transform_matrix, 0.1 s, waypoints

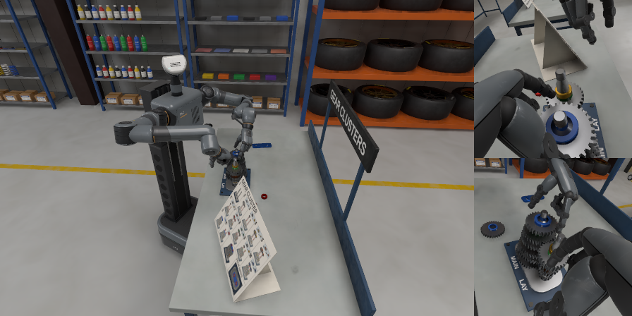R 455 -200 1093, -34 6 -94, 37 92 -8, 33, tips 17 13 123, 27 80 125, 6 44 75, -13 40 67. L 458 -1 1049, -32 -27 -91, -73 68 5, 65, tips 17 8 123, 29 -102 124, 6 -44 67, -13 -42 59. Base. Camera 1071 -1065 1881, -41 70 -58, 86 50 0
right matrix: -0.862 0.372 -0.344 0.455 0.376 0.925 0.058 -0.200 0.339 -0.079 -0.937 1.093; gripper: 0.033; thumb: 0.017 0.013 0.123; index: 0.027 0.080 0.125; middle: 0.006 0.044 0.075; ring: -0.013 0.040 0.067
left matrix: -0.607 -0.729 -0.318 0.458 -0.677 0.683 -0.273 -0.001 0.416 0.049 -0.908 1.049; gripper: 0.065; thumb: 0.017 0.008 0.123; index: 0.029 -0.102 0.124; middle: 0.006 -0.044 0.067; ring: -0.013 -0.042 0.059
base: 0.000 0.000 0.000

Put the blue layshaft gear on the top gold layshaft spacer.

right matrix: -0.832 0.470 -0.295 0.472 0.466 0.880 0.089 -0.190 0.301 -0.063 -0.951 1.073; thumb: 0.017 0.012 0.123; index: 0.026 0.080 0.125; ring: -0.013 0.041 0.065
left matrix: -0.606 -0.729 -0.318 0.462 -0.673 0.683 -0.282 0.013 0.423 0.043 -0.905 1.079; gripper: 0.068; thumb: 0.017 0.012 0.122; index: 0.029 -0.104 0.124; middle: 0.006 -0.044 0.073; ring: -0.013 -0.041 0.065
